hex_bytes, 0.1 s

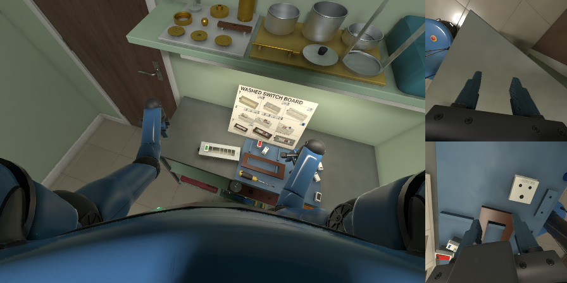R 412 820 288, -1 100 0, 11 1 -99, 55. L -276 810 497, 0 100 0, -12 0 99, 50. Base. Camera 1752, 0 88 47, 100 0 0

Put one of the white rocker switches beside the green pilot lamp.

94187E8078088127D76AC80080080080080080077A800800800
